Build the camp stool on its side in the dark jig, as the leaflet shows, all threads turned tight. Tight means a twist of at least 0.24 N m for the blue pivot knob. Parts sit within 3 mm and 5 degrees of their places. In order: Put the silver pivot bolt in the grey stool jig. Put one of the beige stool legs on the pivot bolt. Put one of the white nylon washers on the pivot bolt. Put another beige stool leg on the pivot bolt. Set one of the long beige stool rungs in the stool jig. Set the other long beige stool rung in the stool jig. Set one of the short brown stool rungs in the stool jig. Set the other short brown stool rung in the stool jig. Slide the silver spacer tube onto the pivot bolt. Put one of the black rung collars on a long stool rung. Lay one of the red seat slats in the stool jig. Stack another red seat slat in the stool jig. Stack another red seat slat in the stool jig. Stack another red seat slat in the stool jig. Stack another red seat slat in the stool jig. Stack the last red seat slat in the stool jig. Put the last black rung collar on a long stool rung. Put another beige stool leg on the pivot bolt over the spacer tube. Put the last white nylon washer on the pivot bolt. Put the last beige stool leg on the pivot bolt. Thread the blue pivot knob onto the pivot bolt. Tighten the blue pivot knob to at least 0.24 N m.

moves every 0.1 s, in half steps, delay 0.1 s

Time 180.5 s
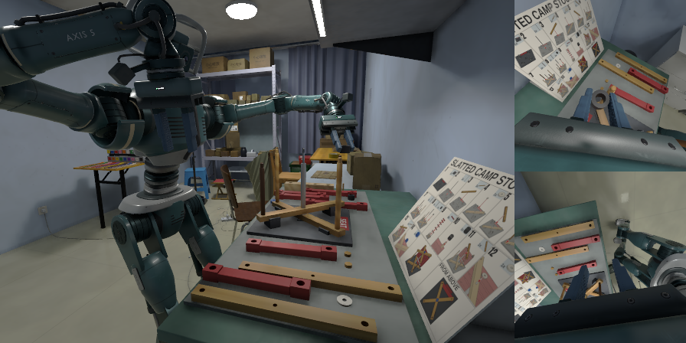C511 R463513371505598518404500528043e389480346 L566524435502569428400500498028e529481542

L472494460500512500500
L483498476500508500500
L492500488
hold
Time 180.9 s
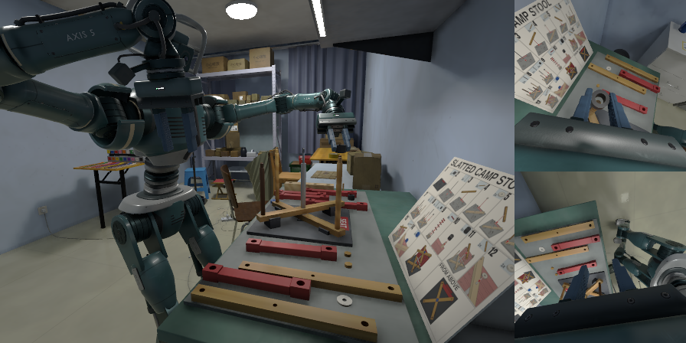C511 R463513371505598518404500528043e389480347 L561523427496569427400500505028e531480535

hold
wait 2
L501506502
L501514502
L501524502
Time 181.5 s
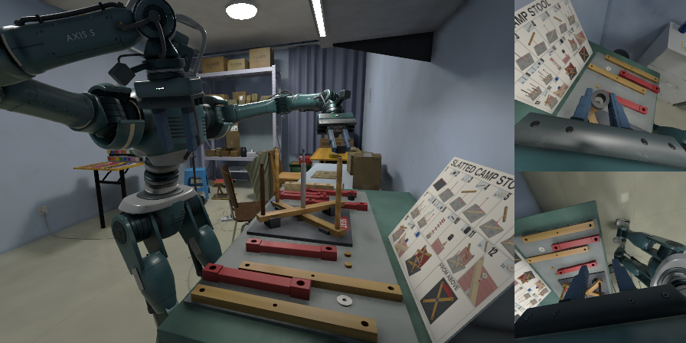C511 R463513371505598518404500528043e389481347 L561524427496569427400500505028e531481535

L501530502
L501530502
L500526500
L500518500
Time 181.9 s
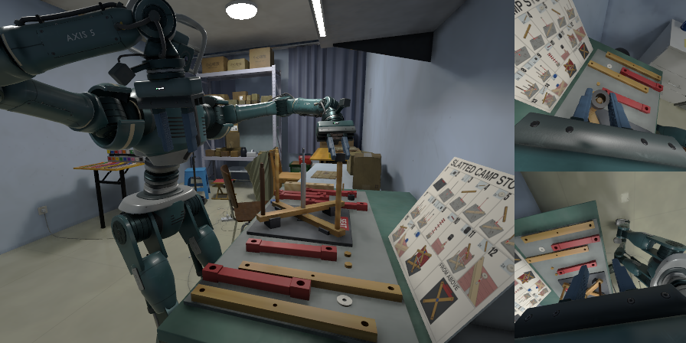C511 R463513371505598518404500528043e389481347 L560530427496568427400499505028e531483535

L500512500
L500506500
hold
hold
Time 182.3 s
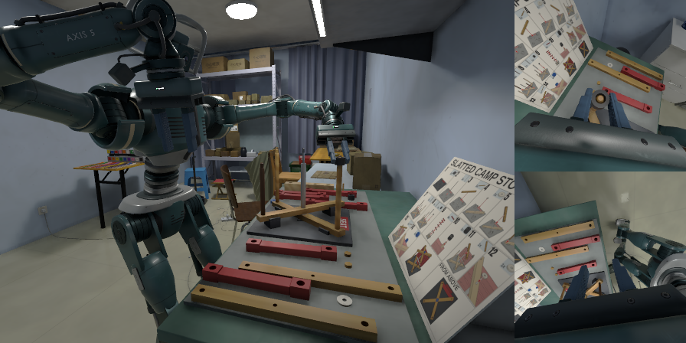C511 R463513371505598518404500528043e389481347 L560532427496569427400500505028e532485535

L500500500
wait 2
L500508500
L500518500
L500534500
L500550500e503516495
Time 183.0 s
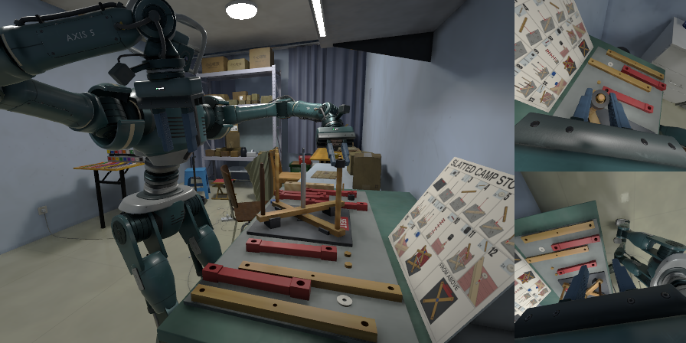C511 R463513371505598518404500528043e389481347 L560535427496569427400500505028e532485535

L500568500
L500580500
L500592500
L500596500
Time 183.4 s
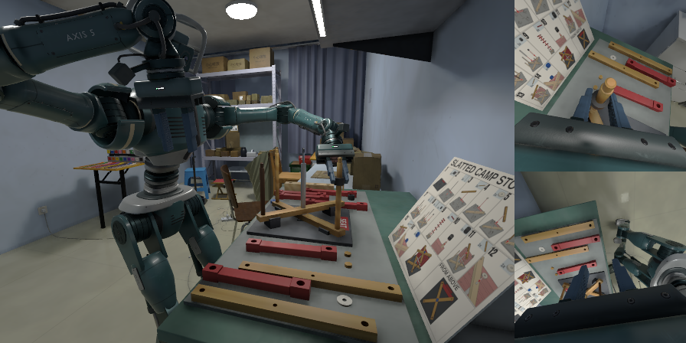C511 R463513371505598518404500528043e389480347 L560550427496569427400499505028e532491534

L500594500
L500594500
L500586500
L501572502
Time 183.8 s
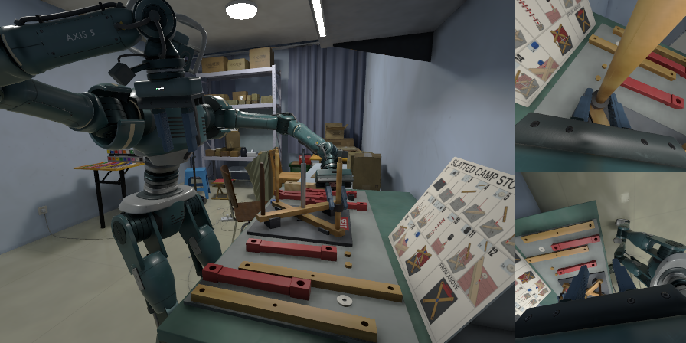C511 R463513371505598518404500528043e389480347 L560570427495569427400499506028e532503531

L500556500
L500540500
L500526500
L500516500
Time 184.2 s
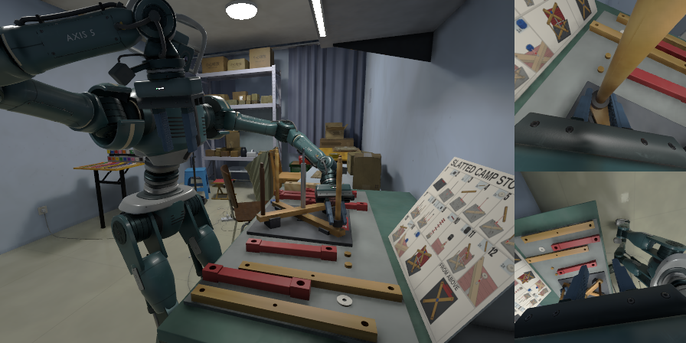C511 R463513371505598518404500528043e389480347 L560581428496569428400500506028e531511529

L500508500
L500502500500500500513
hold
hold
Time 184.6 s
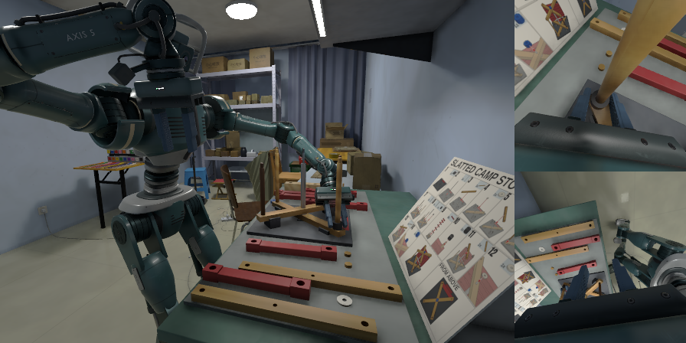C511 R463513371505598518404500528043e389480347 L560582428496569427400500505038e531513528

hold
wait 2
L501492502500498500500
L502482506502496499500
L504464515504492501500e508452512
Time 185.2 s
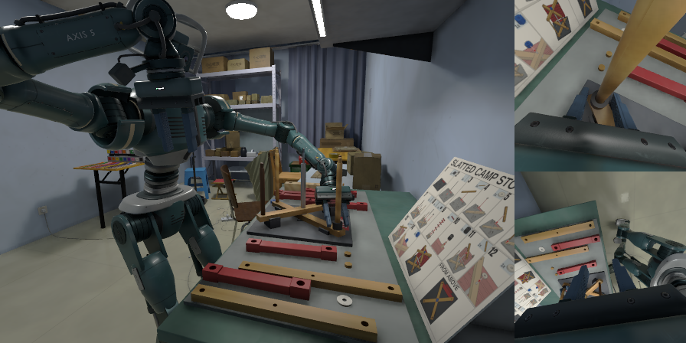C511 R463513371505598518404500528043e389480347 L560581428497569428400500504041e531512528

L508450527508488500500
L514438542513480500500
L516432554517474501509
L516424562520470503500
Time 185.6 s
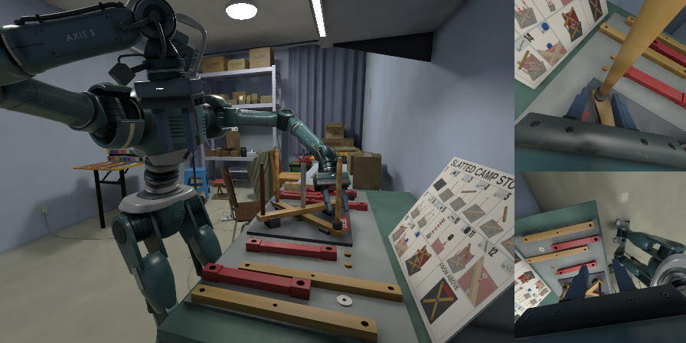C511 R463513371505598518404499528043e389480346 L562570435504574433400500493041e532499532

L517422564522468504500e484412538
L517422564520468505500e483444540
L517424566521468506500e480464547
L515422566521468506500e481470541
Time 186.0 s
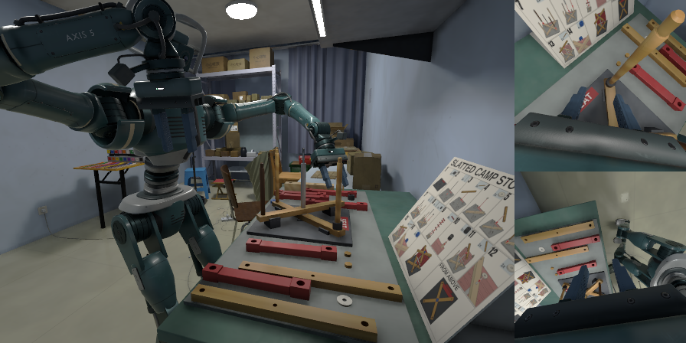C511 R463513371505598518404500528043e389480346 L566554448516583446404500471050e530480540

L515420564519468509500e480466533
L515420564517468510500
L515424564518468511500
L513438565518468511500
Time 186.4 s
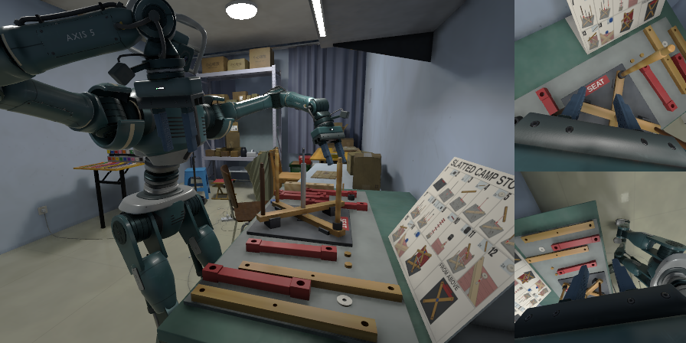C511 R463513371505598518404500528043e389480347 L569537462522590462414500449050e525473548

L512456561518470511500
L512476561517470514500
L512492563515468514500e497504511
L511502566515468514500
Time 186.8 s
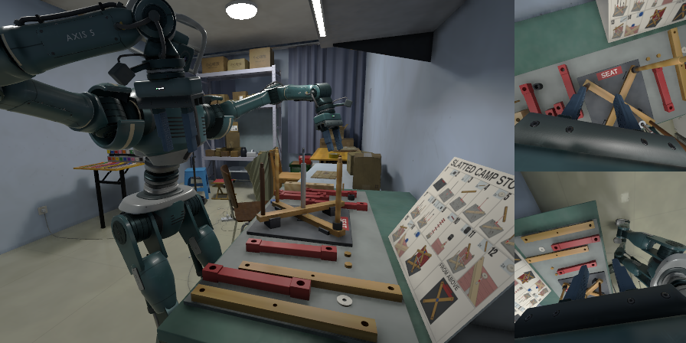C511 R463513371505598518404500528043e389480347 L572528475520596479428500431050e523468551

L510508564513468515500
L510514557513472515500
L508528550510474514500
L506554542508478512500e506530507
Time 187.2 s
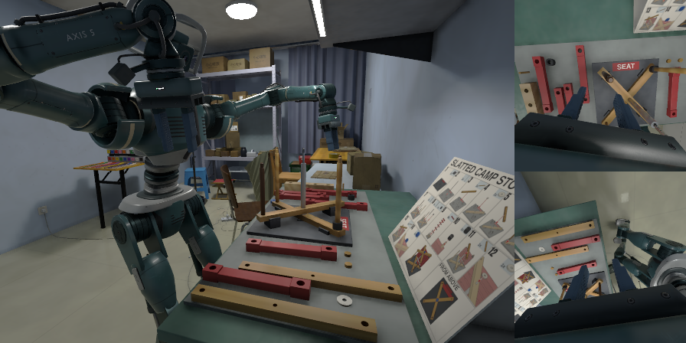C511 R463513371505598518404500528043e389480346 L574531488513599491445500417050e522470553

L506578536505482509500e510540505
L506596529504486507500
L505602526504486507500
L504604522504488507500
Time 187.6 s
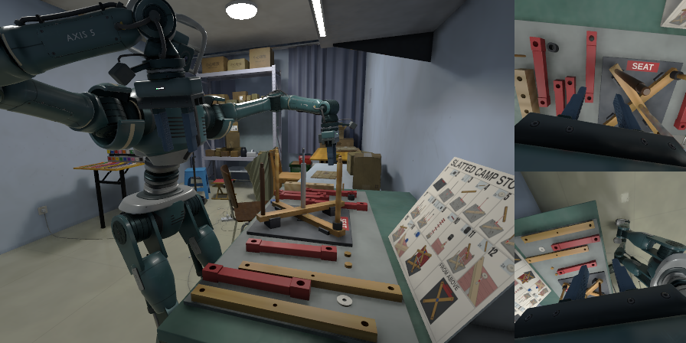C511 R463513371505598518404500528043e389480347 L575548495507600497456500410050e524477554

L504606522504488507500e512550492
L504604522502488506500
L504598522502488506500
L503582518502490506500
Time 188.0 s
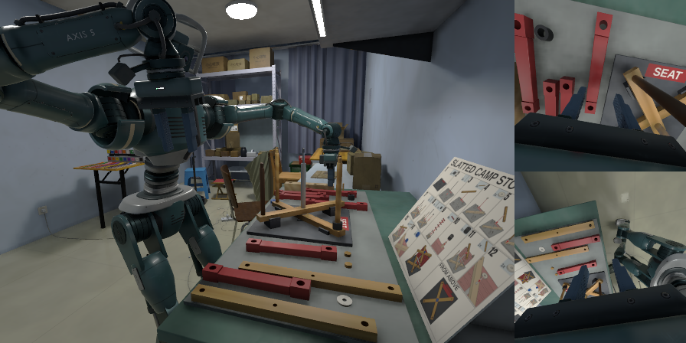C511 R463513371505598518404500528043e389480346 L576570500502600499464500407050e526486552

L501564512501494504500
L502544508501496502500
L502528506
L501512502
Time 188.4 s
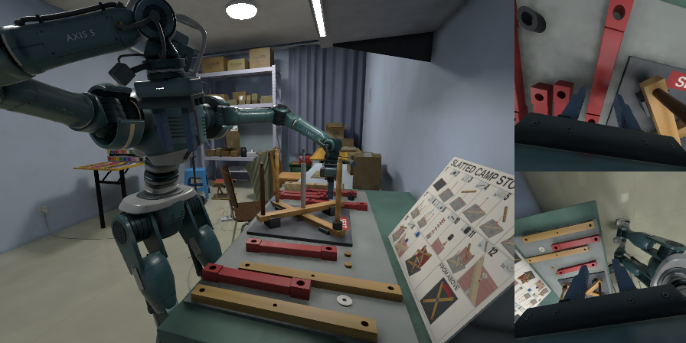C511 R463513371505598518404500528043e389480346 L576583503499600501469500405050e528493549

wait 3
L500500500
hold
hold
L500504500
L500510500
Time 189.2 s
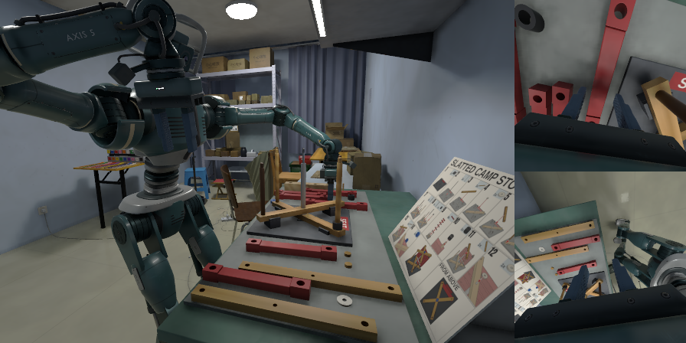C511 R463513371505598518404500528043e389480347 L576583503499600500469500405050e528493549

L501522502
L501530502
L500530500
L500528500
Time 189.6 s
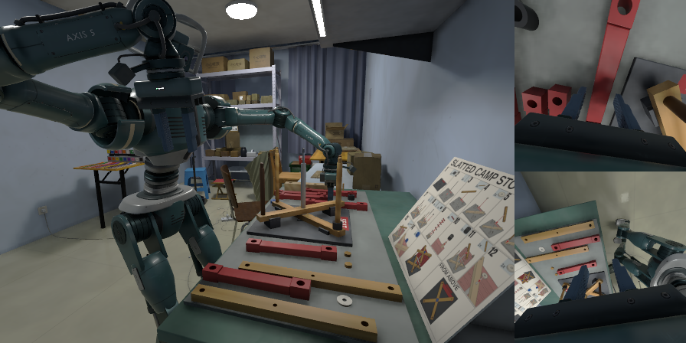C511 R463513371505598518404500528043e389480347 L576588503499600501469500405050e529495548

L500520500
L500514500
hold
hold
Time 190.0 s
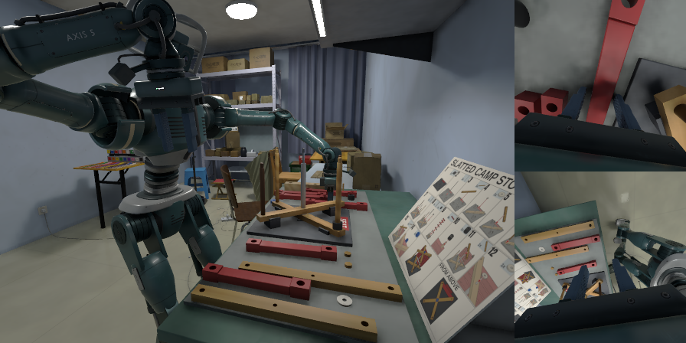C511 R463513371505598518404500528043e389480347 L576592504499600501469500405050e529498547

L500500500500498500460
L500500500500498500460
L500500500500500500460
L500500500500500500465
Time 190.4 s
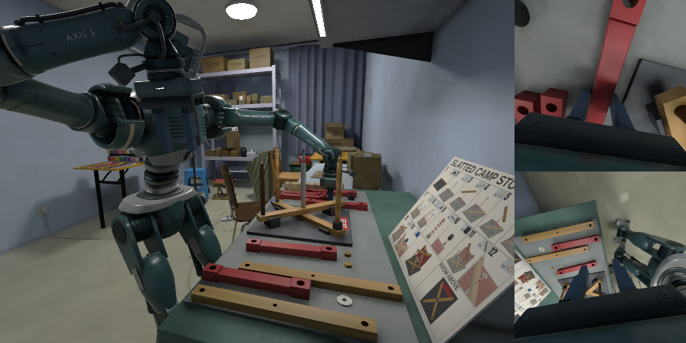C511 R463513371505598518404500528043e389480347 L576592503499600500469500405032e529498547

hold
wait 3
L500490500
L499480498
L503460497500504500500
